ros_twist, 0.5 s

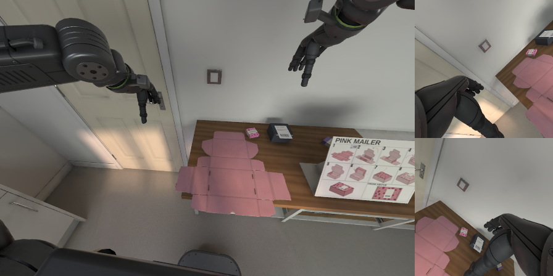R 535 -172 1390, 0 -1 -100, 100 0 0, 81, tips 13 -10 103, 18 89 104, 3 90 105, -11 90 102, -24 88 86. L 456 233 1292, 0 -1 -100, -100 0 0, 81, tips 13 10 103, 18 -89 104, 3 -90 105, -11 -90 102, -24 -88 86. Base. Head 7 46. Camera 130 20 1539, 68 8 -73, 13 -99 1

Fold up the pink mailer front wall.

right_twist: {linear: {x: 0.008, y: -0.013, z: -0.005}, angular: {x: 0.01, y: 0.01, z: 0.00}}
right_gripper: {position: 0.081}
right_thumb: {thumb_x: 0.000, thumb_y: 0.000, thumb_z: 0.000}
right_index: {index_x: 0.000, index_y: 0.000, index_z: 0.000}
right_middle: {middle_x: 0.000, middle_y: 0.000, middle_z: 0.000}
right_ring: {ring_x: 0.000, ring_y: 0.000, ring_z: 0.000}
right_little: {little_x: 0.000, little_y: 0.000, little_z: 0.000}
left_twist: {linear: {x: 0.007, y: -0.012, z: -0.001}, angular: {x: 0.01, y: 0.01, z: 0.00}}
left_gripper: {position: 0.081}
left_thumb: {thumb_x: 0.000, thumb_y: 0.000, thumb_z: 0.000}
left_index: {index_x: 0.000, index_y: 0.000, index_z: 0.000}
left_middle: {middle_x: 0.000, middle_y: 0.000, middle_z: 0.000}
left_ring: {ring_x: 0.000, ring_y: 0.000, ring_z: 0.000}
left_little: {little_x: 0.000, little_y: 0.000, little_z: 0.000}
cmd_vel: {linear: {x: -0.024, y: 0.022}, angular: {z: 0.091}}
head: {pan: 0.00, tilt: 0.00}
